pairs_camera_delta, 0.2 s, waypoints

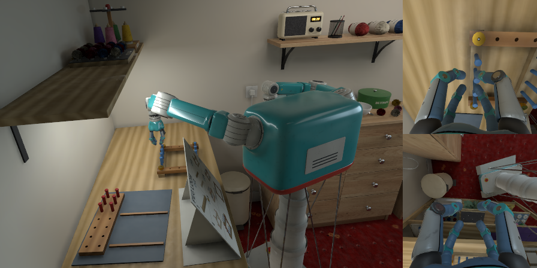R 360 -42 1515, 5 91 42, -55 37 -75, 40, tips 0 -27 123, 27 0 123, 0 26 123, -26 0 123. L -232 41 1490, 5 90 43, 64 -35 68, 26, tips 0 20 123, 19 0 123, 0 -19 123, -19 0 123. Base. Camera 792, -5 -90 -44

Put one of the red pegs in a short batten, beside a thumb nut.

R: position x=+0 y=+0 z=+0 grip=+1 thumb thumb_x=+0 thumb_y=+0 thumb_z=+0 index index_x=+0 index_y=+0 index_z=+0 middle middle_x=+0 middle_y=+0 middle_z=+0 ring ring_x=+0 ring_y=+0 ring_z=+0 | L: position x=-25 y=+18 z=-40 rotation rx=-0.1 ry=+0.1 rz=-0.1 grip=+1 thumb thumb_x=+0 thumb_y=-1 thumb_z=+1 index index_x=+1 index_y=+0 index_z=+0 middle middle_x=+0 middle_y=-1 middle_z=+0 ring ring_x=-1 ring_y=+0 ring_z=+0 | base forward=+0 left=+0 turn_left=+0.0
